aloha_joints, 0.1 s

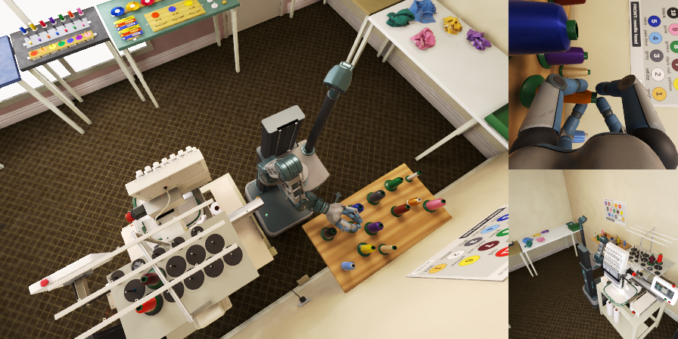R joints 111 -116 17 138 -53 -50 -2, 456 80 134, 81 59 -4, 44 -56 71, 27, tips 0 -26 157, 19 0 154, 0 20 154, -29 0 158. Torso joints 590. Base. Camera 401 -472 1338, -33 18 -93, 46 89 1
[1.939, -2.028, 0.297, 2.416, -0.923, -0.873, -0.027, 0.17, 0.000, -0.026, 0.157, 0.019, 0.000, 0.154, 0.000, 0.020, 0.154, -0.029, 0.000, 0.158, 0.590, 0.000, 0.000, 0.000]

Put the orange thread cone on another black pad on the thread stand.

[1.948, -2.000, 0.214, 2.400, -0.867, -0.802, 0.065, 0.07, 0.000, -0.019, 0.154, 0.019, 0.000, 0.154, 0.000, 0.017, 0.154, -0.016, 0.000, 0.153, 0.590, 0.000, 0.000, 0.000]
